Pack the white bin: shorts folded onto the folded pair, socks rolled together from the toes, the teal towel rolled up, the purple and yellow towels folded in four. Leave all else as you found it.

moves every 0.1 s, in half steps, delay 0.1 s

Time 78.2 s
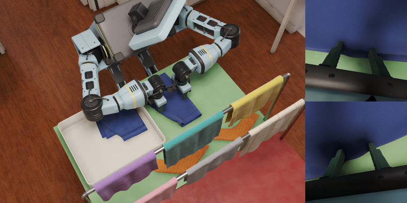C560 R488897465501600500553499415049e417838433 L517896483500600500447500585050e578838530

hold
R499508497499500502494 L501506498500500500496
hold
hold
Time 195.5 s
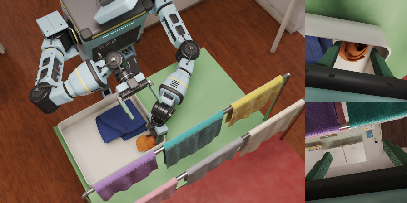C560 R482775395554526420583500556110e383784416 L483880418481598490547500412064e524822494

L508454506498500505500
L508456506
L507464503499500502500
L504474502499500502500
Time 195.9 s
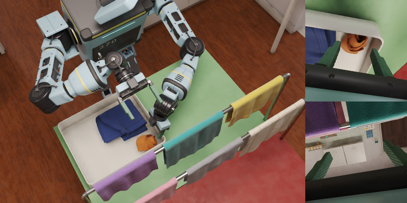C560 R482775395554526420583500556110e383784416 L485870419479597488547500412064e528819495

L502488501501500503500
hold
hold
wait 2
R518498499 L502496501495504502500
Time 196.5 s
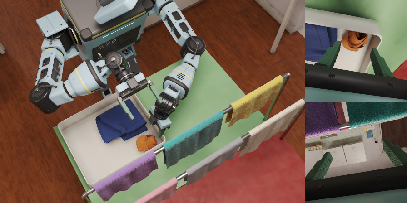C560 R482775395554526420583500555110e383784416 L485867419477597488547500412064e529818495

R539496496 L504492502489508506500
R562494495500502500500 L510488502484512510500
R578492493 L514484502481516513500
R585492492 L515480505478518514500
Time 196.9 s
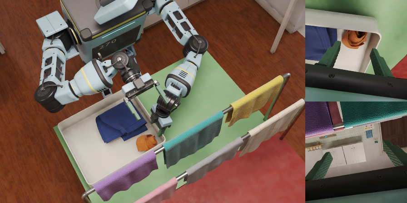C560 R490774394553526419583500555110e391783417 L486866419472595483542496409064e534819499

R583494491498502499500 L519478506477518516497
R577496491 L524478506477520516500
R571496488 L527478508476520515500
R565496483 L529478509476520515500e534512542
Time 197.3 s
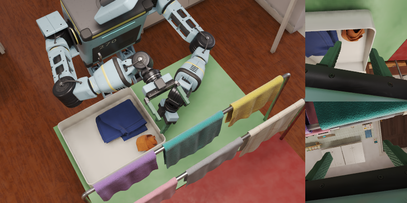C560 R508773393552526419584500554110e408782421 L490861420459587472530484406061e542823507

R555498481500502500500 L531478509477518516500
R544498476 L533476510477518516500
R534498474 L534478513480516515497
R524498476499500497500 L532480508486500518500
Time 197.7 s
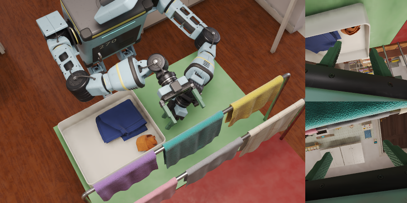C560 R521773388551526418585501553110e419781427 L497856423444575464519469407061e548826516

R516502479 L529484504493482521500
R512504479 L531484505496476523500
R512506479500500500500 L532482506496474523500
R512508479 L535484505496474523500
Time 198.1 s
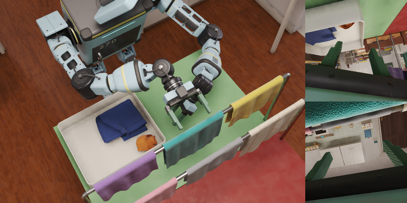C560 R525773383551526418585500553110e423781429 L504852424438563453531465412058e553830524

R511510481 L538484504496474524500
R511512481 L541482505496474524500
R512514483 L543482506496476523500
R512514483 L546484505495476522500
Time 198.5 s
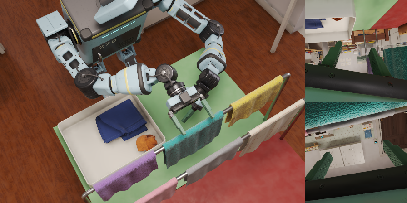C560 R528776379551526418585500553110e425782430 L513848426438550439554471421058e556834534

R510514483 L548484506495474522497e513506543
R510516483 L550482507496474523500
R510518483 L551482508496474523500
R510520483 L553484509496474523500
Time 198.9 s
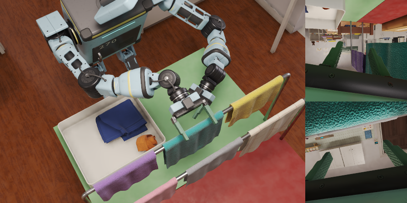C560 R530779375551526418585500553110e428784432 L523844427444538426572479434055e558836543

R509520484 L556484508496476523500
R510520487 L558482508496476523500
R508520486 L558484508495476522500
R506516487 L547486508496480518500
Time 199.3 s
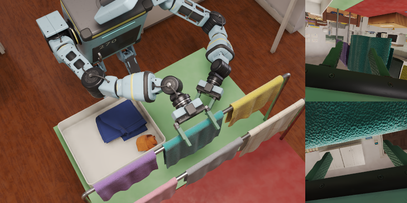C560 R533784371551526418585500553110e431786433 L536840429454527416586492450055e559837551

R506512492 L533490504499484513500
L517494501
L504500502499498502500
R498500499
